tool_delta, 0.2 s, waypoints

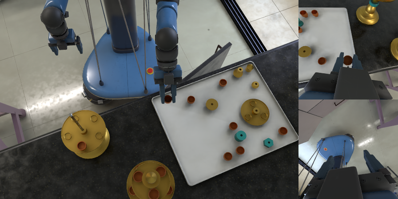R -344 1062 645, 0 100 0, -100 0 -8, 94. L 71 970 386, 6 76 -64, -100 0 -8, 29. Base. Camera 1062, 0 93 37, 100 0 0

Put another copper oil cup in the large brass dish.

R500500500 L525545496500500500494 B500500500
